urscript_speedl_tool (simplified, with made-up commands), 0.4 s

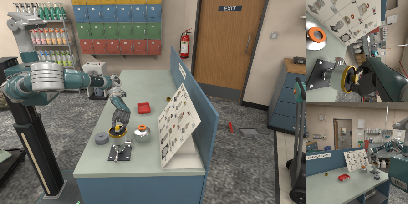R -172 482 675, -30 79 -54, 87 -1 -49, 18, tips 15 24 125, 15 70 125, 6 44 74, -10 40 66, -21 39 60. Base. Camera 648, 0 46 89, 100 1 0

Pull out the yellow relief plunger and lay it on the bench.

speedl(in_tool([0.000, 0.000, 0.000, 0.00, 0.00, 0.00]), a=5)
rq_move(242)
set_thumb([0.000, 0.020, 0.000])
set_index([0.000, -0.017, 0.000])
set_middle([0.000, 0.000, 0.000])
set_ring([0.000, 0.000, 0.000])
set_little([0.000, 0.000, 0.000])
set_base([0.000, 0.000, 0.000])
